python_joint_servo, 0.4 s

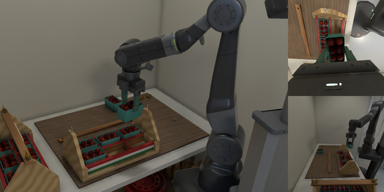R joints -52 16 97 0 67 115, 348 261 252, 0 0 -100, -89 -45 0, 55. Torso joints 455. Base. Camera -676 552 834, 85 -29 -45, -29 -95 5
arm.servo_j([-0.906, 0.279, 1.693, -0.002, 1.169, 2.010])
arm.gripper.move(0.055)
torso.move(0.455)
base.move(0.000, 0.000, 0.000)

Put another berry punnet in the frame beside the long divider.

arm.servo_j([-1.003, 0.455, 1.727, 0.003, 0.961, 2.226])
arm.gripper.move(0.050)
